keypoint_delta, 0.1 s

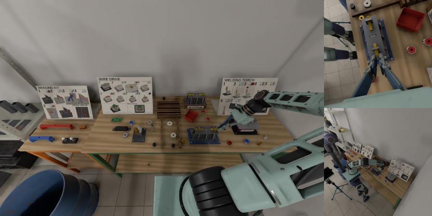R 383 621 394, -42 91 0, -1 0 100, 9. Base. Camera 731, 0 74 68, 100 0 0

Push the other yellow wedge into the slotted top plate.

R494500499500500510500500492 B500500500
